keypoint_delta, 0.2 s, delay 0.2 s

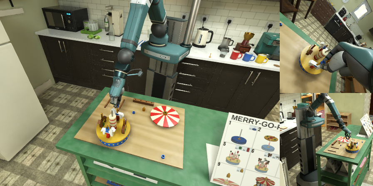R -89 485 541, -5 100 2, -36 0 -93, 3, tips 15 33 124, 16 58 125, 7 45 63. Base. Camera 1543, 3 60 80, 100 -5 0

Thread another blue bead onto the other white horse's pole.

R499511497498499496501499505t502512496i501490497m500500500
